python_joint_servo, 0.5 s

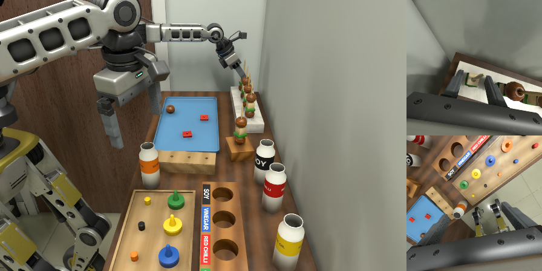R joints 112 25 -92 76 -70 97 -113, 497 -100 261, 1 9 -100, -24 -97 -9, 110. L joints 83 56 -81 38 -96 54 2, 609 611 102, 54 20 -82, 35 -94 0, 45. Torso joints 389. Base. Camera 743 -558 551, -21 82 -53, 97 25 0
right.servo_j([1.947, 0.437, -1.600, 1.328, -1.221, 1.696, -1.972])
right.gripper.move(0.110)
left.servo_j([1.441, 0.983, -1.412, 0.662, -1.674, 0.935, 0.035])
left.gripper.move(0.045)
torso.move(0.389)
base.move(0.000, 0.000, 0.000)

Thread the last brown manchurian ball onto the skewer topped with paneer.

left.servo_j([1.488, 1.303, -1.560, 1.319, -1.887, 0.966, 0.571])
